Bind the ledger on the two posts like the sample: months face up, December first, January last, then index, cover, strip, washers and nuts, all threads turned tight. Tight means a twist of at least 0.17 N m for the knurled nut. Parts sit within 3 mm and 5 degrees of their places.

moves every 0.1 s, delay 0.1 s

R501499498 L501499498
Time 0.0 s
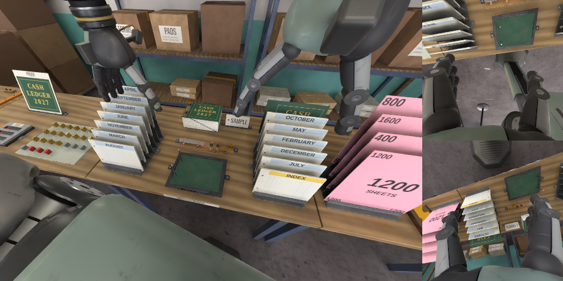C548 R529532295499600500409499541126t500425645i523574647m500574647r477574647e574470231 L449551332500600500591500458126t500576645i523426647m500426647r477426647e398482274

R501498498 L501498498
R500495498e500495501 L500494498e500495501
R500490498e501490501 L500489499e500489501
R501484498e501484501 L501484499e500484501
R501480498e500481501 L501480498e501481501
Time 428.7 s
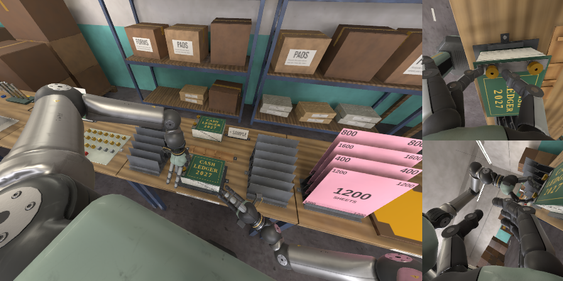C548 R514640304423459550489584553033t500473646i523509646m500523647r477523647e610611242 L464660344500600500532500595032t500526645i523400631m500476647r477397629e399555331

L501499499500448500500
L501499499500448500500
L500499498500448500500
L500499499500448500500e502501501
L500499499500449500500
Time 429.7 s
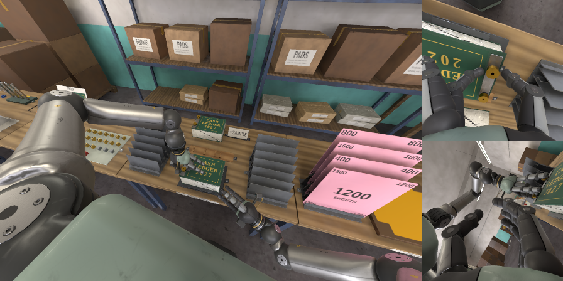C548 R514640304423459550489584553033t500473646i523509646m500523647r477523647e610611242 L464660344500600500400500495032t500526645i523400631m500476647r477398629e398558330

L501498499500452500500
L500499498500469500500
L500499498
hold
hold
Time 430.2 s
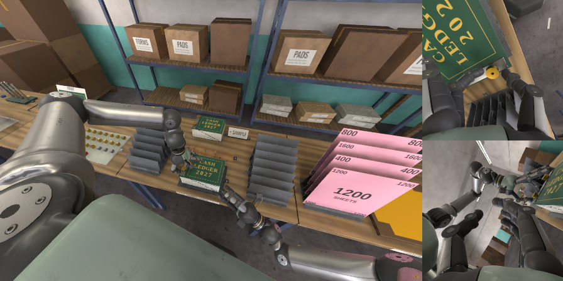C548 R514640304423459550489584553033t500473646i523509646m500523647r477523647e610611242 L464660344500600500424500435032t500526645i523400631m500476647r477398629e398559330

L500499499501501500500t500499500i500498498m500502500
L500500499501503500500t500495500m500506500
L500500498500503500500
L500499498500503500500m500506500
L500499498500504500500t500495500m500501499
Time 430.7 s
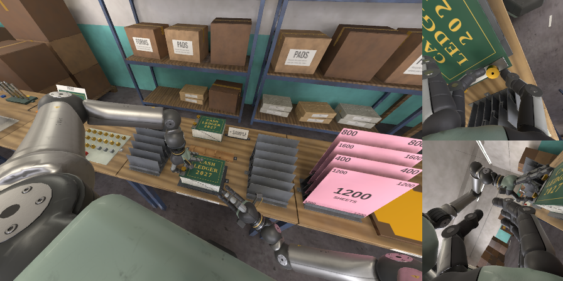C548 R514640304423459550489584553033t500473646i523509646m500523647r477523647e610611242 L464660344500600500422500437025t500523645i523400632m500480647r477398629e398559330

L500499498500506500500t500495500m500501499
L500499498500510500500t500492497i500498498m500515494r500501501e503496502
L500499498500518500500t500485494i500501501m500528488r500504504
L501499499500532500500t500481491i500505504m500535482r500507506
L500499498500546501500t500482492i500506505m500532484r500507506
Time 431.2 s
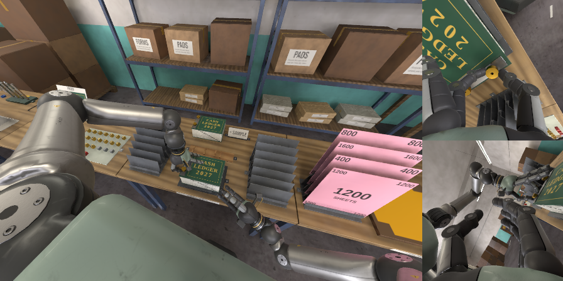C548 R514640304423459550489584553033t500473646i523509646m500523647r477523647e610611242 L464660343500600500412500452019t500519644i523401633m500482646r477398630e398558330

L500499498500552501500i500507505m500530486r500507505
L500499498500553500500t500484493i500506504m500528487r500507505e503496502
L500499498500552500500m500527488
L500499498500553500500i500505503m500526488r500507504
L500499499500553500500t500485494i500506504m500526489r500506504
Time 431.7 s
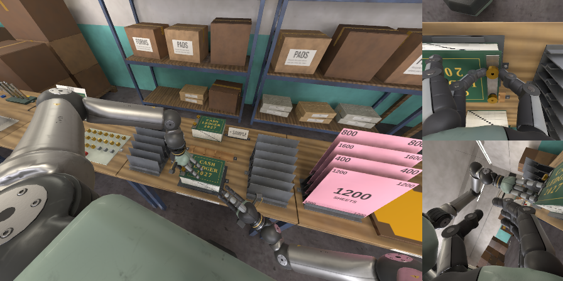C548 R514640304423459550489584553033t500473646i523509646m500523647r477523647e610611242 L464660343500600500409500542018t500519644i523410639m500483646r477409638e398557331

L500499499500553500500i500506503m500525489r500506503e502494502
L500499498500552500500r500505503
L500499498500552501500
L500499498500552501500t500485494i500504502r500504502
L500499498500553500500i500505502m500524490
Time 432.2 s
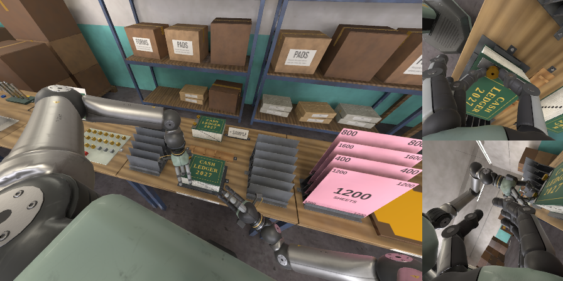C548 R514640304423459550489584553033t500473646i523509646m500523647r477523647e610611242 L464660343500600500484500599018t500519644i523417643m500483646r477417643e399555331

L500499498500553500500e502494502
L500499498500552500500t500485494r500502501
L500499499500552500500m500523490
L500499499500553500500t500486494
L500499498500553500500
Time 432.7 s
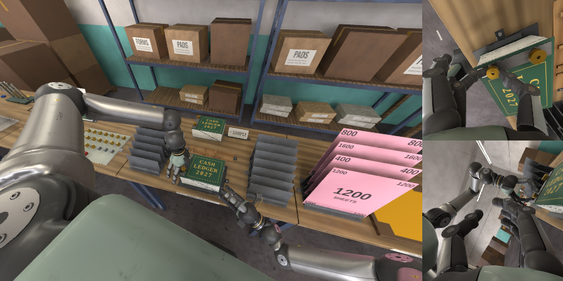C548 R514640304423459550489584553033t500473646i523509646m500523647r477523647e610611242 L464660343500600500574500567018t500519644i523422645m500483646r477420645e400553332

L500499498500552500500e504494502
L501499499500553500500
L501498499500553500500
L501498498500553500500
L501499498500552500500t500484494e503496502
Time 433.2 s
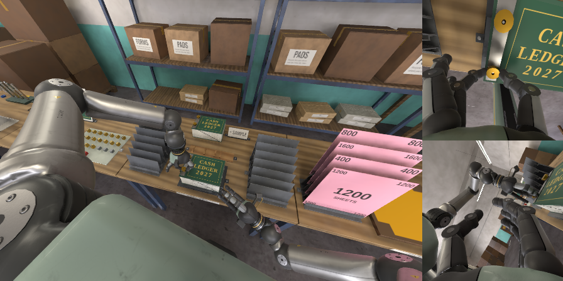C548 R514640304423459550489584553033t500473646i523509646m500523647r477523647e610611242 L464660343500600500597500474018t500520644i523422645m500484646r477421645e401551332

L500499498500553500500
L500498498500550500500
L500498498500531500500
Le504495502
hold
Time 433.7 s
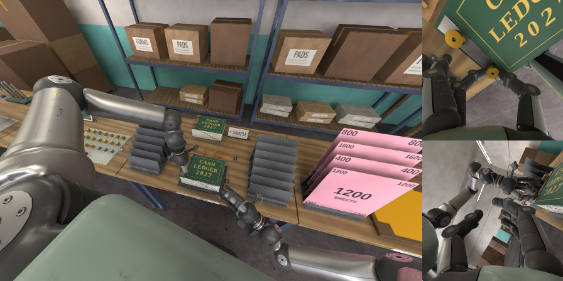C548 R514640304423459550489584553033t500473646i523509646m500523647r477523647e610611242 L464660343500600500544500410018t500519644i523422645m500483647r477421645e401550333

hold
L500499498500499500500t500489496m500518493
L500499498500498500500t500496499m500506498
L500499498500497500500t500501500m500499500
L500499498500496500500
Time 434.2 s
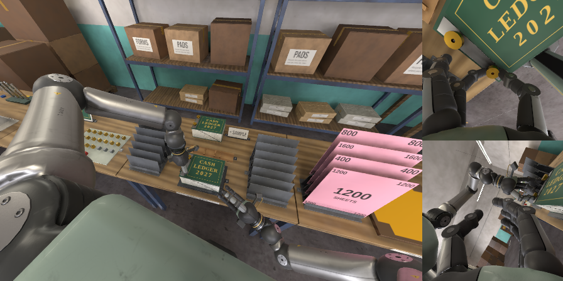C548 R514640304423459550489584553033t500473646i523509646m500523647r477523647e610611242 L464660343500600500544500410019t500519644i523422645m500483647r477421645e402549333

L500499499500495500500t500501500
L500499499500493500500t500501500m500500499
L500499499500484500500t500503500m500498500
L501499499500475500500t500506500i500492496m500495500r500492496
L501499499500463500500t500506500i500486493m500495500r500486492
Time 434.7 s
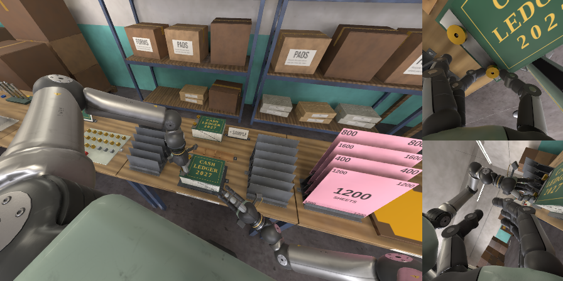C548 R514640304423459550489584553033t500473646i523509646m500523647r477523647e610611242 L464660343500600500558500418024t500522645i523422645m500480647r477421645e402549333

L500499499500453500500t500503500i500486492m500497500r500486492
L500499499501449500500i500487491r500489492
L500499499501448500500i500488491r500491493e500503501
L501499498500449500500r500495496
L501499499500449500500i500494495
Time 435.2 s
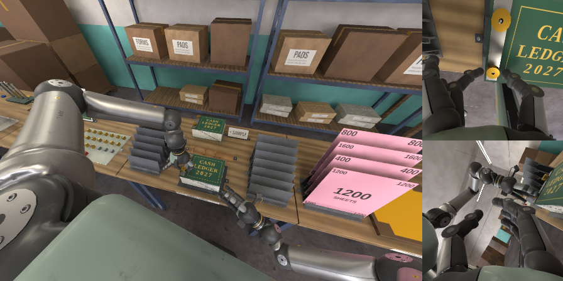C548 R514640304423459550489584553033t500473646i523509646m500523647r477523647e610611242 L464660343500600500599500489033t500526645i523404634m500476647r477406636e400552332

L500499499501449500500i500497497r500496496
L500499499501449500500r500496496e499502500
L500499498500449500500r500496496
L500499499500448500500r500493494
L500499499500449500500
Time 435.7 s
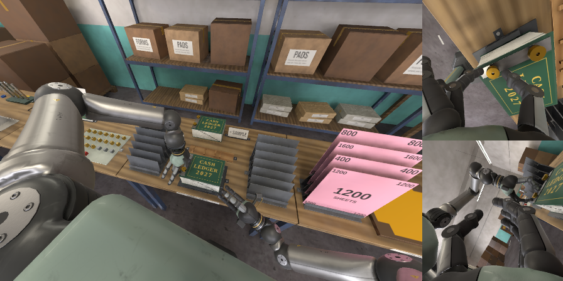C548 R514640304423459550489584553033t500473646i523509646m500523647r477523647e610611242 L464660343500600500565500576033t500526645i523398629m500476647r477403634e399554332

L501499499500448500500r500496496e501501501
L501499499500449500500r500498498
L501499499500449500500
L500499498500448500500
L499499499501448500500e501503500
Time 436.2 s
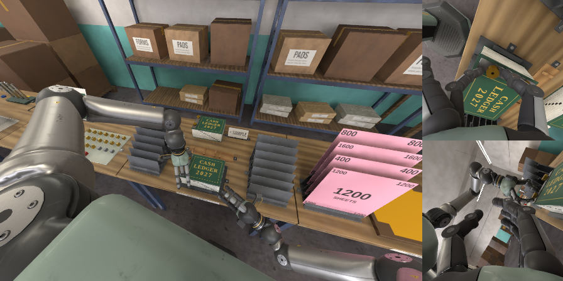C548 R514640304423459550489584553033t500473646i523509646m500523647r477523647e610611242 L464660343500600500474500597033t500526645i523398629m500476647r477398629e399556331

L500499499501448500500
L501499499500449500500
L501499498500449500500e502503501
L500499499500448500500
L500499498500448500500
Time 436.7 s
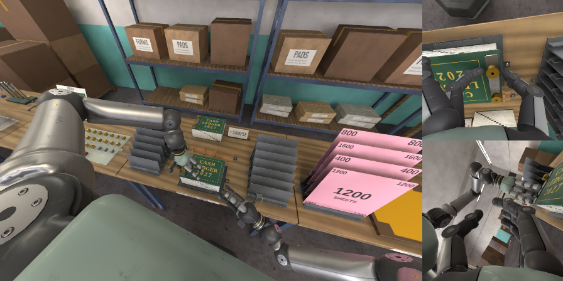C548 R514640304423459550489584553033t500473646i523509646m500523647r477523647e610611242 L464660343500600500406500534033t500526645i523398629m500476647r477397629e398557331

L500499498500448500500e501500501
L500499499500449500500
L501499499500453500500
L501499499500470500500
L500499499
